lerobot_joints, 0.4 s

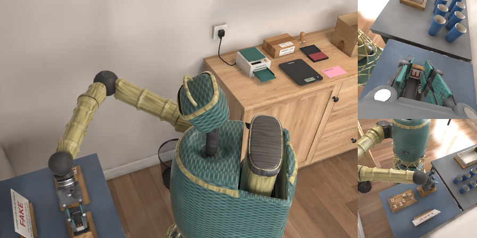R joints 102 16 91 111 123 58 -36, 488 265 127, -35 51 -79, 83 56 0, 27. Torso joints 448. Camera 3 883 1324, 14 -71 -69, -98 -19 1
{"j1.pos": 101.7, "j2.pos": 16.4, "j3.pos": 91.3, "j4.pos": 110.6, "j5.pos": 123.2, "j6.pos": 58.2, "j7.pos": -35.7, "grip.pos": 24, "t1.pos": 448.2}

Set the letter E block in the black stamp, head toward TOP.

{"j1.pos": 101.3, "j2.pos": 16.4, "j3.pos": 90.8, "j4.pos": 110.8, "j5.pos": 122.7, "j6.pos": 57.7, "j7.pos": -35.7, "grip.pos": 0, "t1.pos": 448.2}
